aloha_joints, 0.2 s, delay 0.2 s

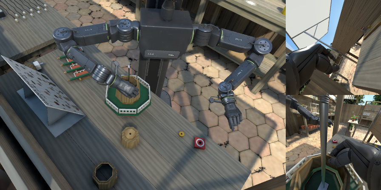R joints 75 80 -80 130 124 -46 -6, 354 -147 206, -36 46 -81, 66 75 12, 5, tips 12 30 105, 17 48 106, 3 48 106, -11 47 101, -24 43 92. L joints 96 79 -125 127 -26 -54 95, 537 324 169, 72 22 -66, -70 23 -68, 8, tips 12 -25 104, 13 -54 106, 5 -37 62, -8 -34 56, -18 -33 50. Torso joints 636. Base. Camera 949 -178 972, -59 7 -80, 2 100 8
[1.678, 1.377, -2.177, 2.211, -0.456, -0.938, 1.665, 0.10, 0.012, -0.025, 0.104, 0.013, -0.054, 0.106, 0.005, -0.037, 0.062, -0.008, -0.034, 0.056, -0.018, -0.033, 0.050, 1.317, 1.399, -1.388, 2.266, 2.171, -0.797, -0.103, 0.06, 0.012, 0.030, 0.105, 0.017, 0.048, 0.106, 0.003, 0.048, 0.106, -0.011, 0.047, 0.101, -0.024, 0.043, 0.092, 0.636, 0.000, 0.000, 0.000]

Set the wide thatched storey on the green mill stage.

[1.678, 1.378, -2.177, 2.211, -0.456, -0.938, 1.664, 0.09, 0.012, -0.025, 0.104, 0.013, -0.054, 0.105, 0.005, -0.036, 0.062, -0.009, -0.034, 0.055, -0.018, -0.033, 0.050, 1.273, 1.377, -1.411, 2.246, 2.156, -0.772, -0.142, 0.00, 0.015, 0.068, 0.082, 0.016, 0.025, 0.094, 0.004, 0.040, 0.102, -0.010, 0.041, 0.099, -0.024, 0.044, 0.092, 0.636, 0.000, 0.000, 0.000]
